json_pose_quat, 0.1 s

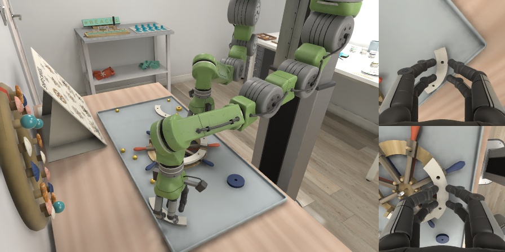R 404 7 65, 1 0 -100, -100 2 -1, 12, tips 18 -13 146, 18 15 146, -18 15 146, -18 -16 146. L 664 282 43, 0 0 -100, 78 63 0, 21, tips 19 19 147, 18 -19 147, -18 -19 147, -18 18 146. Base. Camera 881 723 630, -43 -72 -54, -87 50 3
{"right": {"position": [0.404, 0.007, 0.065], "rotation": [0.003, -0.699, 0.715, -0.002], "gripper": 0.012, "thumb": [0.018, -0.013, 0.146], "index": [0.018, 0.015, 0.146], "middle": [-0.018, 0.015, 0.146], "ring": [-0.018, -0.016, 0.146]}, "left": {"position": [0.664, 0.282, 0.043], "rotation": [0.001, -0.432, -0.902, -0.001], "gripper": 0.021, "thumb": [0.019, 0.019, 0.147], "index": [0.018, -0.019, 0.147], "middle": [-0.018, -0.019, 0.147], "ring": [-0.018, 0.018, 0.146]}, "base": [0.000, 0.000, 0.000]}

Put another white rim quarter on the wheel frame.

{"right": {"position": [0.404, 0.008, 0.055], "gripper": 0.000, "thumb": [0.018, -0.005, 0.142], "index": [0.018, -0.001, 0.140], "middle": [-0.018, 0.002, 0.140], "ring": [-0.018, 0.000, 0.140]}, "left": {"position": [0.663, 0.282, 0.031], "rotation": [0.003, -0.432, -0.902, -0.002], "gripper": 0.022}}
